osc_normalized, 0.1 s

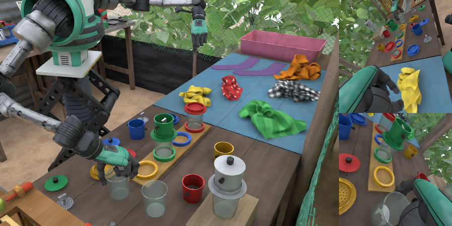R 276 -537 73, -1 -1 -100, 88 48 -1, 63, tips 15 7 125, 24 85 126, 6 86 126, -10 40 66, -21 39 59. L 507 196 221, 0 0 -100, 0 100 0, 5, tips 15 -32 124, 15 -61 125, 6 -44 74, -10 -40 66, -21 -39 60. Base. Camera 470 -1146 649, -6 86 -51, 100 6 -1

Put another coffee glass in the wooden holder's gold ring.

[0.002, 0.002, 0.034, 0.000, 0.000, -0.007, 0.03, 0.001, 0.025, 0.000, -0.001, -0.011, 0.000, 0.000, -0.014, 0.000, 0.000, 0.000, -0.006, 0.003, 0.000, -0.007, 0.000, 0.000, 0.000, 0.000, 0.000, 0.000, 0.89, 0.000, 0.000, 0.000, 0.000, 0.000, 0.000, 0.000, 0.000, 0.000, 0.000, 0.000, 0.000, 0.000, 0.000, 0.000, 0.000, 0.000, 0.000]
